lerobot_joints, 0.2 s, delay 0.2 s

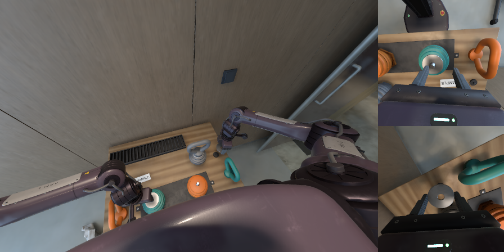R joints 39 61 -65 92 -69 -23 42, 412 -335 119, 0 1 -100, -94 35 0, 66. L joints 59 48 -99 124 -74 -35 155, 262 149 156, -2 0 -100, 15 99 0, 60. Torso joints 925. Base. Camera 127 -26 822, 57 -19 -80, -31 -95 0
{"right_j1.pos": 39.4, "right_j2.pos": 61.2, "right_j3.pos": -65.1, "right_j4.pos": 92.4, "right_j5.pos": -68.6, "right_j6.pos": -22.6, "right_j7.pos": 42.1, "right_grip.pos": 60, "left_j1.pos": 58.7, "left_j2.pos": 47.5, "left_j3.pos": -99.4, "left_j4.pos": 124.2, "left_j5.pos": -73.8, "left_j6.pos": -34.8, "left_j7.pos": 154.7, "left_grip.pos": 55, "t1.pos": 925.1, "forward.pos": 0.0, "left.pos": 0.0, "turn_left.pos": 0.0}

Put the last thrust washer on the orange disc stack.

{"right_j1.pos": 39.0, "right_j2.pos": 64.1, "right_j3.pos": -63.7, "right_j4.pos": 111.4, "right_j5.pos": -77.1, "right_j6.pos": -25.6, "right_j7.pos": 59.7, "right_grip.pos": 51, "left_j1.pos": 60.7, "left_j2.pos": 63.8, "left_j3.pos": -96.7, "left_j4.pos": 129.4, "left_j5.pos": -70.5, "left_j6.pos": -27.5, "left_j7.pos": 146.0, "left_grip.pos": 55, "t1.pos": 925.6, "forward.pos": 0.1, "left.pos": -0.1, "turn_left.pos": 0.0}
